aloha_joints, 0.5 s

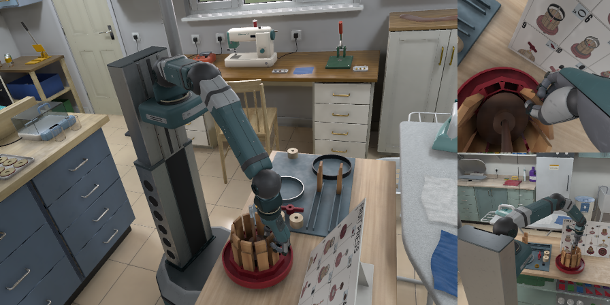R joints 24 74 58 48 -27, 598 -239 917, -60 -4 -80, 80 4 -60, 0, tips 23 56 117, 23 68 92, 5 69 98. Torso joints 821. Base. Camera 1039 -834 1699, -57 63 -53, 79 59 -14
[0.415, 1.294, 1.010, 0.833, -0.473, 0.00, 0.023, 0.056, 0.117, 0.023, 0.068, 0.092, 0.005, 0.069, 0.098, 0.821, 0.000, 0.000, 0.000]

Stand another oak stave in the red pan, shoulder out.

[0.415, 1.296, 1.010, 0.833, -0.473, 0.19, 0.019, 0.035, 0.125, 0.023, 0.068, 0.092, 0.005, 0.068, 0.099, 0.821, 0.000, 0.000, 0.000]
